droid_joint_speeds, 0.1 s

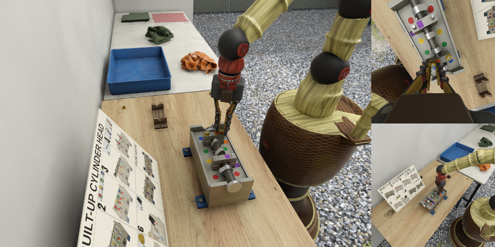R joints -17 -3 31 102 0 49 -51, 487 140 161, 0 0 -100, 93 -37 0, 12. Torso joints 165. Base. Camera 722 709 659, -15 -76 -63, -98 18 1

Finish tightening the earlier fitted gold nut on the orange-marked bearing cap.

[0.00, -0.07, 0.02, 0.06, 0.02, -0.10, 2.07, 1.00, 0.000, 0.000, 0.000, 0.00]
